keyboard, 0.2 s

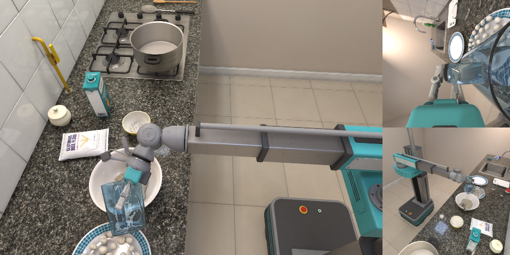R -180 673 227, -37 34 -86, -10 91 40, 10. Camera 940, 1 82 58, 100 -1 0

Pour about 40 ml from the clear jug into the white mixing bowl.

> x10
